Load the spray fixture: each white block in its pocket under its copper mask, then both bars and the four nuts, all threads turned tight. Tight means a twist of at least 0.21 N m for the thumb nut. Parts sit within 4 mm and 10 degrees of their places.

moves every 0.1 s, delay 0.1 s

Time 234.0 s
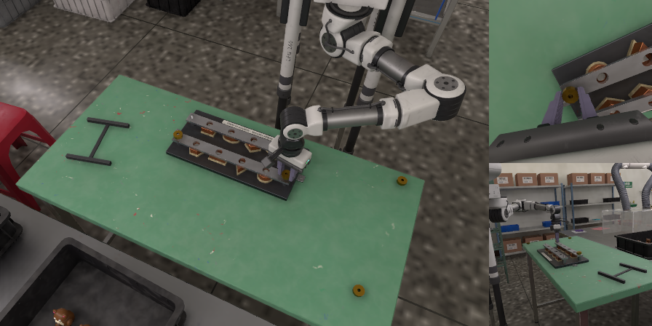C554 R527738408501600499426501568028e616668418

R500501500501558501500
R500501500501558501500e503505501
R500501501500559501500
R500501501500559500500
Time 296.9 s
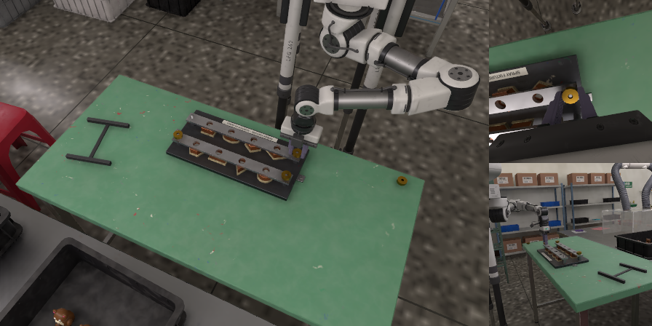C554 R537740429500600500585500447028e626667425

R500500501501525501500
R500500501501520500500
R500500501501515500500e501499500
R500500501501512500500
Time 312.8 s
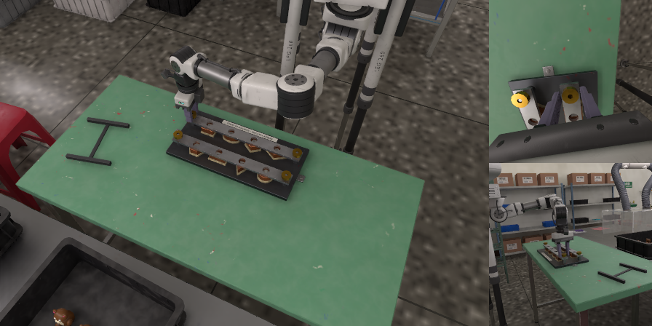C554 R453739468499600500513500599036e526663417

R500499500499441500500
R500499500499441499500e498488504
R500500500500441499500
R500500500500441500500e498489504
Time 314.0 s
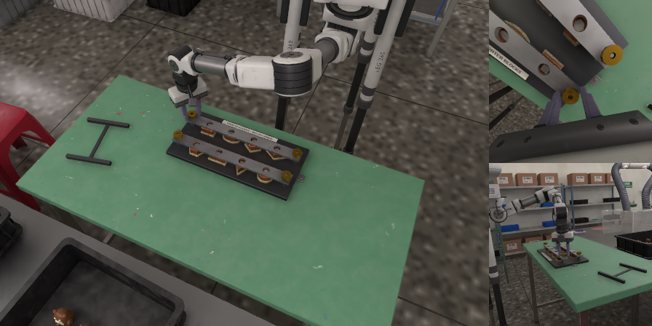C554 R453738469500600499416500446036e524651421

R500500500500500500464
hold
hold
hold
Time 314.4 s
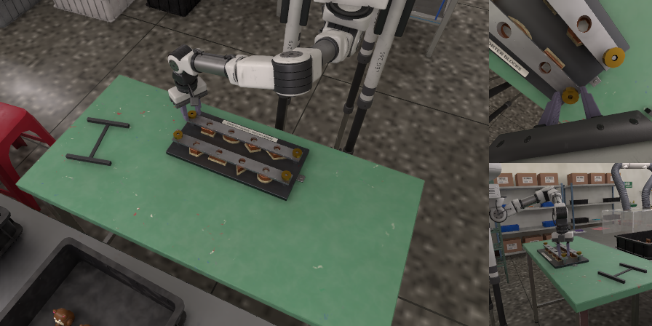C554 R453738469500600499417500445036e524651421

hold
hold
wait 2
R500500500500523500500
R500500500500546500500e502508496
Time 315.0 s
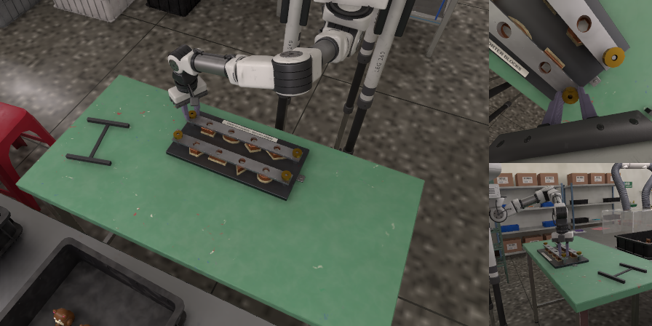C554 R453738469500600499416500446028e524652421

R500500500501558500500
R500500500501558500500e503510495
R500500500501558500500
R500500500501559500500e502510496
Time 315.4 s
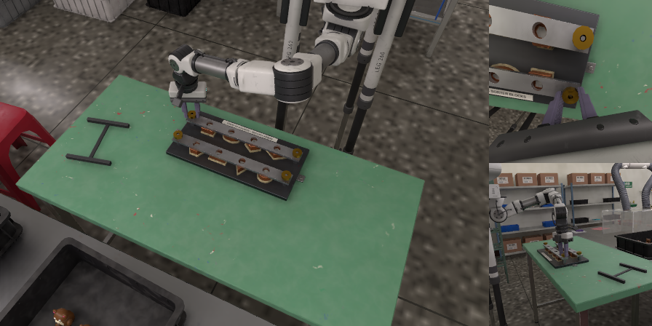C554 R453738469500600498403500522028e525657419

R500500500501559500500
R500500500501559501500e503508496
R500500500501559501500
R500500501501559500500e501510497
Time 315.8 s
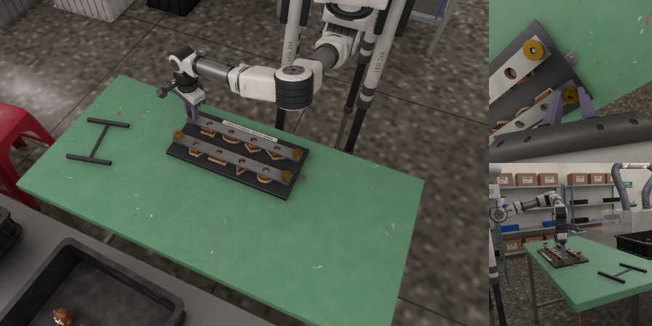C554 R453739469499600499441500581028e525660418

R500500501501558500500e501511497
R500500501501558500500e502509497
R500500501502559500500e502509497
R500500501502559500500
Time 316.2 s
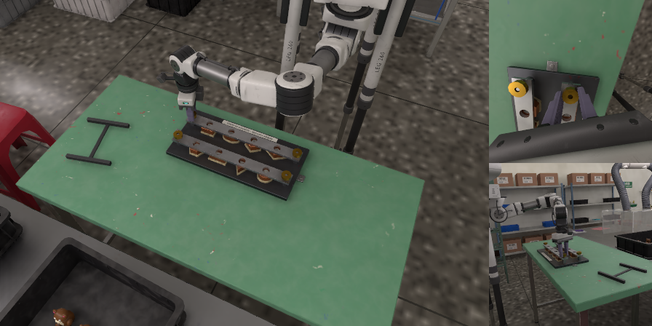C554 R453739469499600499519501598028e526663417

R500500501502559500500e502509497
R500500501502559500500
R500500501501559500500e500506499
R500500501501559500500
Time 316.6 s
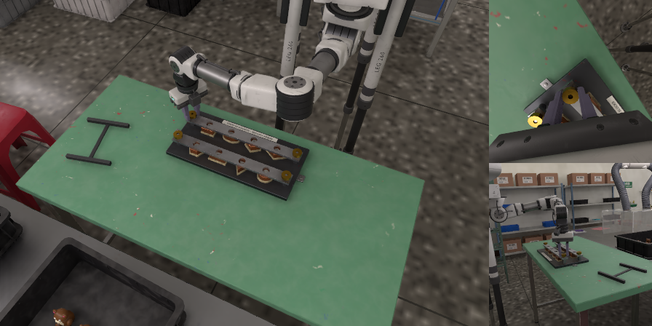C554 R453739469499600501590500544028e526667416

R500500501501559500500e500506499
R500500501501559500500
R500500501501559500500e499504500
R500500501501559500500
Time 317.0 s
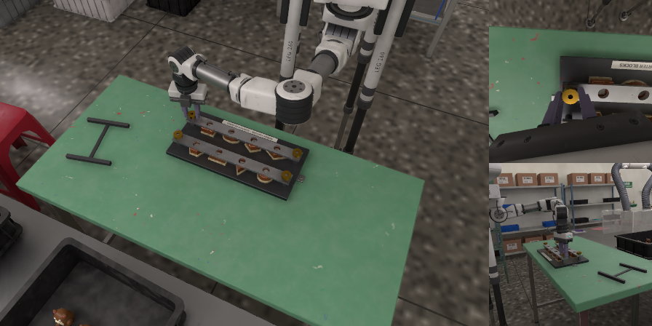C554 R453739469500600501593500464028e526670416

R500500501501559500500e499504500
R500500501501558500500
R500500501501558500500e499505500
R500500500501559500500
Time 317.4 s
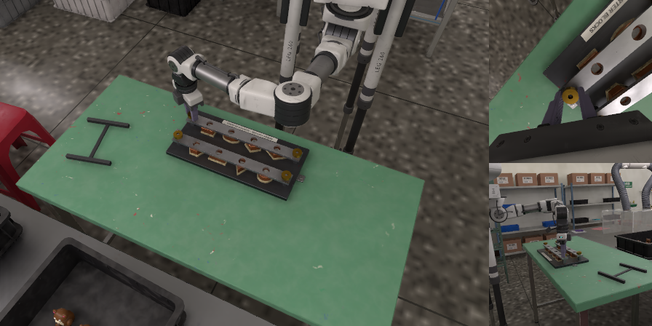C554 R453739469501600500538499407028e525672416

R500500500501559500500e498503501
R500500500501555500510
R500500500501536499508
R500500500501515499500
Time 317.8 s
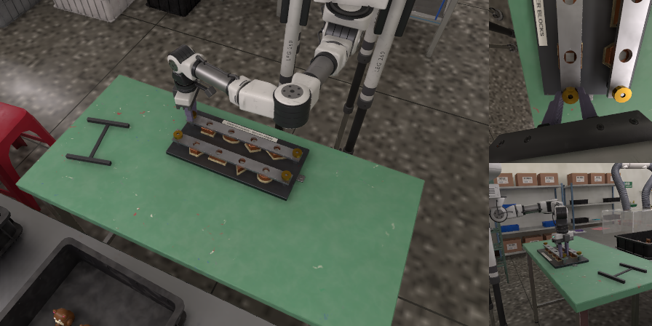C554 R453739469501600498462499408028e525673416

hold
R500500500501500500500
hold
R500500500500496500500
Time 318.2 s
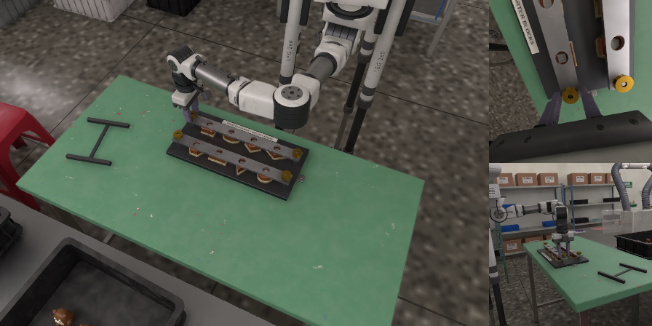C554 R453739469501600499457500410036e525674416

R500500501500477500500e499496501
R500500500500456500500
R500500500500444500500e501495500
R500500500500441499500
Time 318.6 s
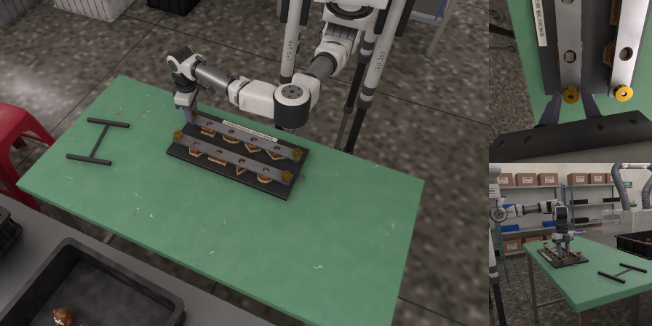C554 R453739469501600500495500400036e525673416

R500500500499441499500e501494500
R500500500499441500500
R500500500499441500500e501495500
R500500500500441500500e501495500
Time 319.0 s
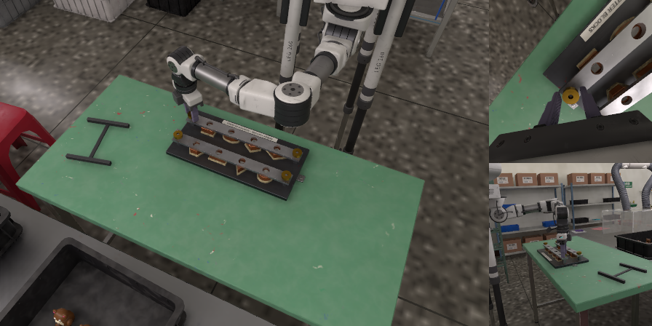C554 R453739469501600501570500429036e526671416

R500500500500441500500
R500500500500442500500e500494501
R500500500500442499500
R500500500499441499500e500492501
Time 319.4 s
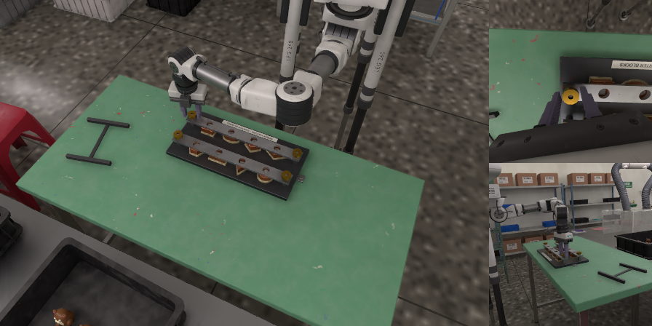C554 R453739469500600502600500502036e526669416

R500500500499441499500
R500500500499441500500e499492502
R500500500500441500500e501491501
R500500500500441500500
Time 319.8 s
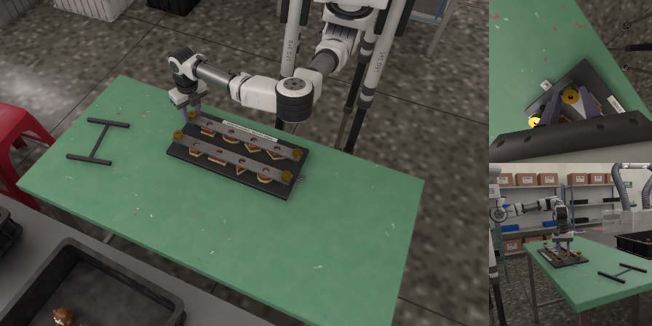C554 R453739469499600501566500575036e526666416

R500500500500441499500e498491503
R500500500499441499500
R500499500499441500500e500490502
R500500500500441500500e499490503
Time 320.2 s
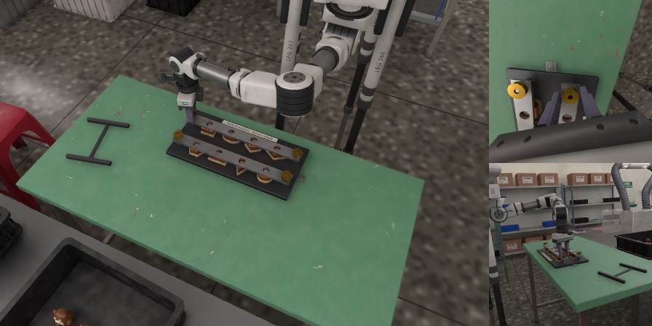C554 R453739469499600500490500599036e526662417

R500500499500441500500
R500500500500441499500e497491504
R500500500499441500500
R500500500499441500500e498489504
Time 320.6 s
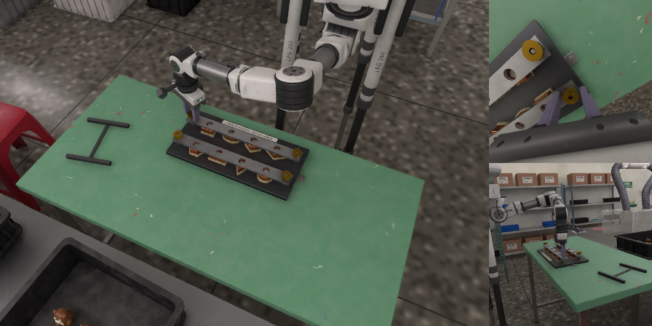C554 R453739469499600499420500560036e525658419

R501500500500442500500
R500500500500441500500e498489505
R500500500500441499500
R500500500499445499500e497488506
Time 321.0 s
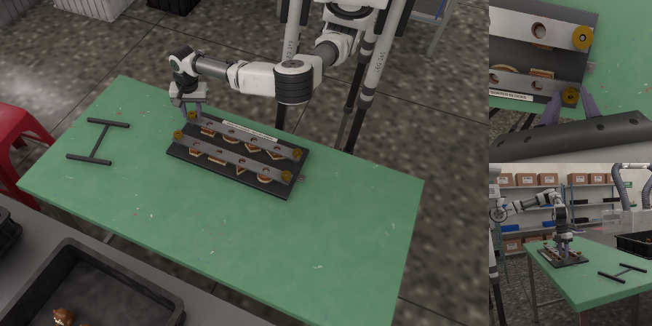C554 R453739469500600499402500482036e524654420

R500500500500464500500
R500500500500485500500
hold
R500500500500500500464
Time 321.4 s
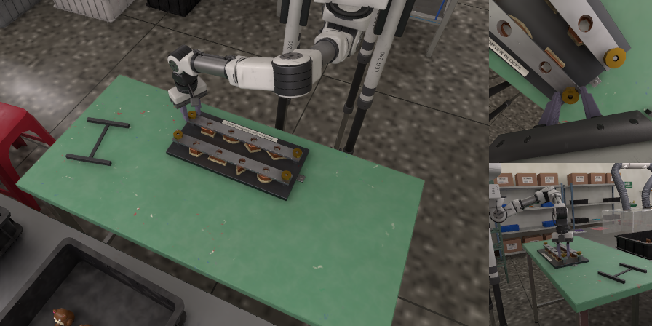C554 R453739469501600499418500443036e524652421

hold
hold
hold
hold
hold
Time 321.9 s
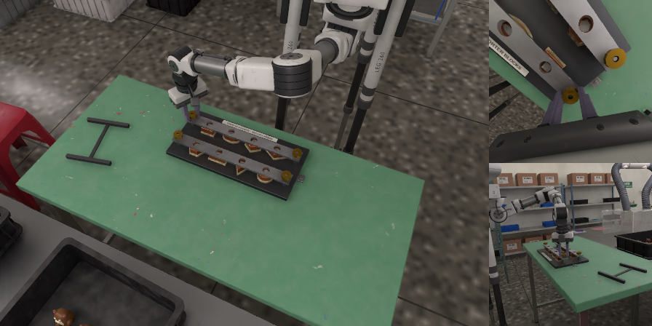C554 R453739469501600499418500443028e524652421

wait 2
R500500500500523500500
R500500500500546500500e502507496
R500500500501558500500
R500500500501559501500e502509496
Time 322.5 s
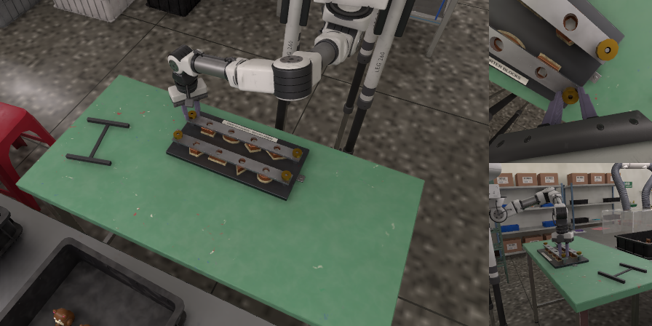C554 R453739469500600498402500480028e524655420

R500500500501559501500
R500500500501559500500e502510496
R500500500501559501500
R500500501501559501500e503509496
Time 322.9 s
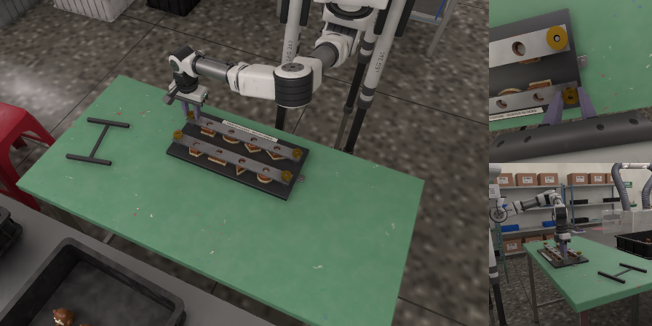C554 R453739469500600499413500550028e525658419

R500500501501559500500
R500500501501559500500e502508497
R500500501501559500500
R500500501501559500500e502508497
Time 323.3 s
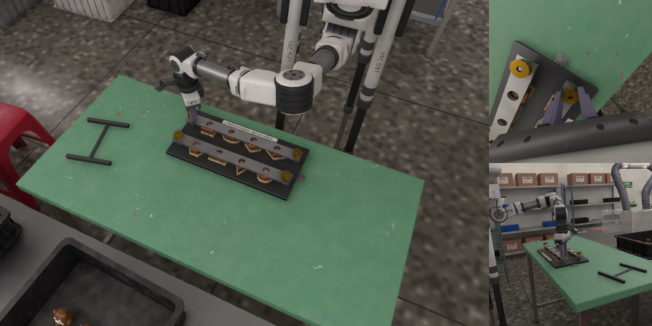C554 R453739469499600499487501599028e526663417

R500500501502559500500
R500500501502559500500e502509497
R500500501502559500500e501508498
R500500501502559500500
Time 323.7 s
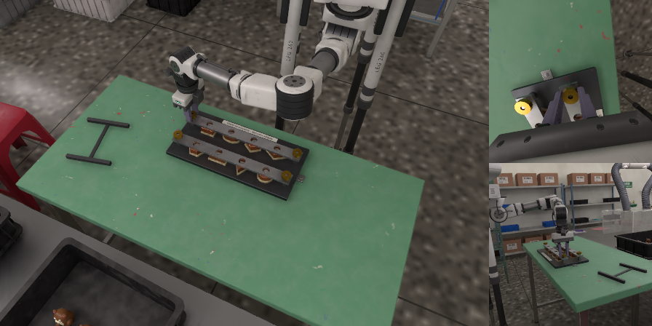C554 R453739469499600500564501577028e526666416

R500500501501559500500e500508499
R500500501501559500500
R500500501501559500500e499505500
R500500501501559500500
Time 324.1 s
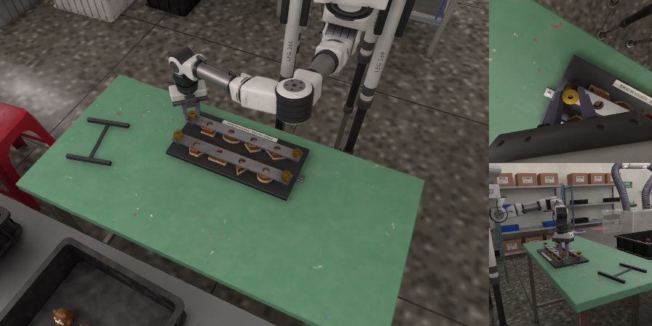C554 R453739469500600501600500505028e526669416

R500500501501559500500e499503500
R500500500501559500500
R500500500501559500500e499505500
R500500500501559500500
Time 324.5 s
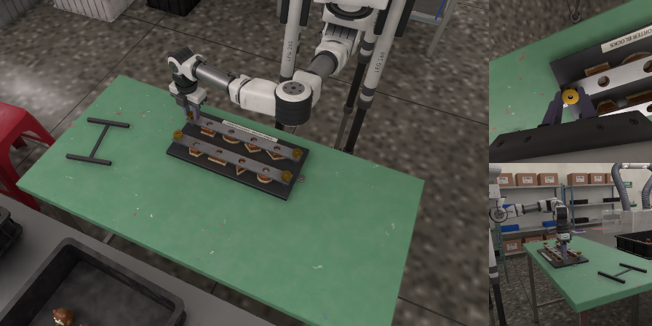C554 R453739469501600500572500430028e525671416

R500500500501559500500e499505500
R500500500501559500500e498503501
R500500500501559500500
R500500500501555500510e500502500
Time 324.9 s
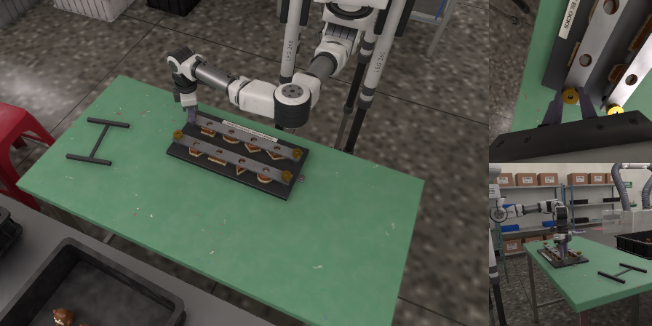C554 R453739469501600499498499400028e525673416

R500500500501536500508
R500500500501515500500
hold
R500500500501496499500
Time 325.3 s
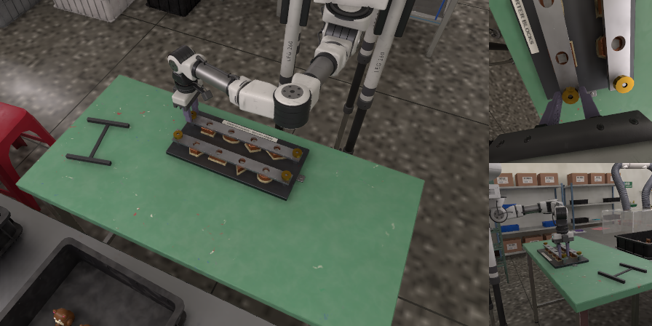C554 R453739469501600499457499410038e525673416

R500500500500477499500
R500500501500456500500e500499500
R500500500499444500500
R500500500499441500500e501494500
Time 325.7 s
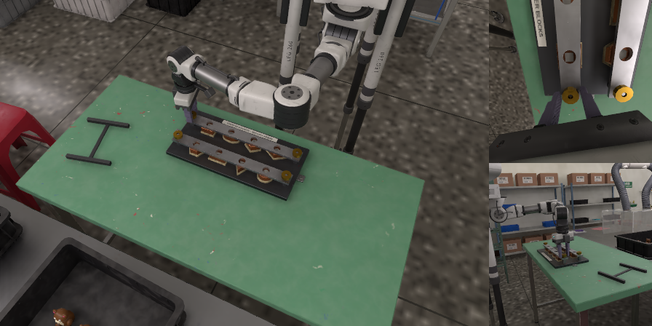C554 R453739469501600500495500400036e525673416

R500500500500441500500
R500500500500441500500e501496500
R500500500500441499500e501494500
R500500500499441499500
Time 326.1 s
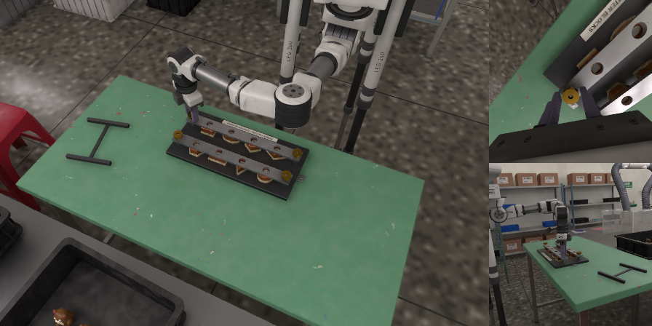C554 R453739469501600501562500422036e526672416

R500500500499441500500e501495500
R500500500500441500500
R500500500500441500500e502492500
R500500501500442499500
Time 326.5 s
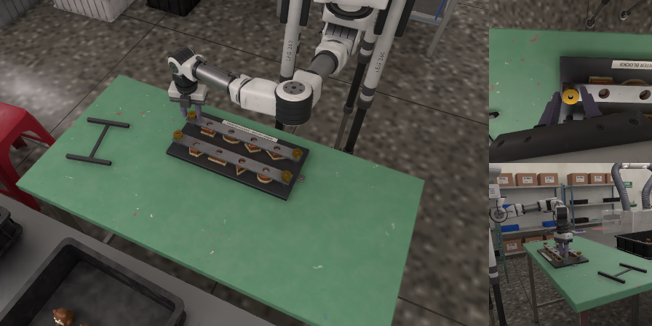C554 R453739469500600502600500503036e526669416

R500500501499442499500e500492501
R500500500499441499500
R500500499499441500500e501490501
R500500500500441500500
